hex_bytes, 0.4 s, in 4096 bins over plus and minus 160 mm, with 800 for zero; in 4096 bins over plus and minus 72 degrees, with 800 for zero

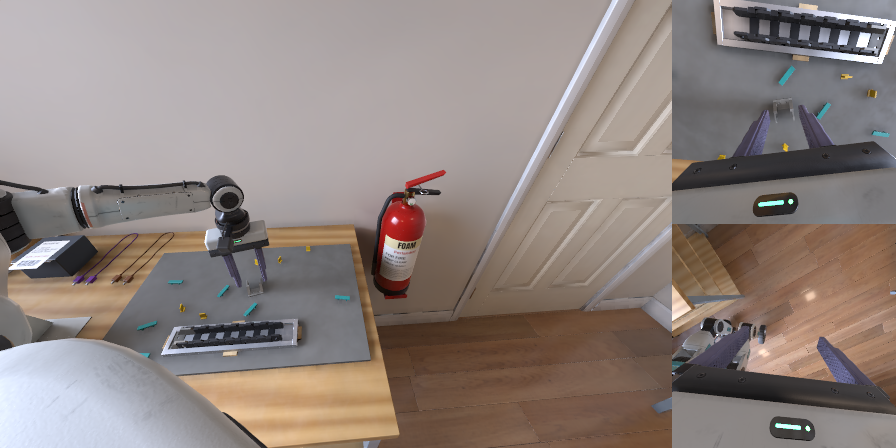R 463 266 -53, 0 100 0, 85 0 -52, 128. L -226 500 420, 0 100 0, -95 0 -32, 54. Base. Head 31 37. Camera 560, 0 60 80, 100 0 0

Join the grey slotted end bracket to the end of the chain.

8008008008008008000007F97F38F8800800800936800800800800800
